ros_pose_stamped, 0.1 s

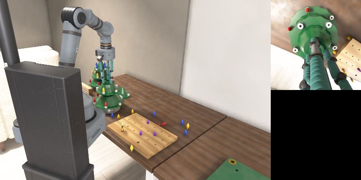R 467 74 188, 0 0 -100, 73 -68 0, 36. Base. Camera -592 -502 664, 85 32 -41, 36 -93 1
pose: {position: {x: 0.4665, y: 0.0738, z: 0.1885}, orientation: {x: 0.916, y: 0.401, z: 0.000, w: 0.001}}
gripper: {position: 0.0358}
base: {forward: 0.0000, left: 0.0000, turn_left: 0.000}

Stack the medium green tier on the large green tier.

pose: {position: {x: 0.4665, y: 0.0737, z: 0.1875}, orientation: {x: 0.916, y: 0.401, z: 0.001, w: 0.001}}
gripper: {position: 0.0266}
